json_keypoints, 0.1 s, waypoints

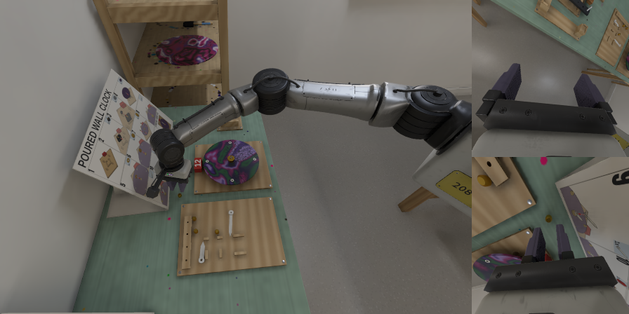R 560 -609 44, 7 6 -100, 65 -76 0, 23. L 467 191 274, 43 -39 -81, -35 -90 25, 94. Base. Camera 659 -209 659, -40 -47 -79, -76 64 1
{"right": {"points": [552.1, -616.3, 163.6, 546.4, -593.1, 44.1, 574.0, -625.5, 44.1]}, "left": {"points": [414.6, 238.1, 371.3, 446.6, 139.3, 288.4, 486.8, 242.1, 259.8]}, "base": [0.0, 0.0, 0.000]}

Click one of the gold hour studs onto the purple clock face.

{"right": {"points": [552.7, -615.7, 137.7, 546.4, -593.1, 18.1, 574.0, -625.5, 18.1]}, "left": {"points": [414.5, 238.2, 371.3, 446.5, 139.5, 288.4, 486.6, 242.3, 259.8]}, "base": [0.1, 0.3, 0.000]}
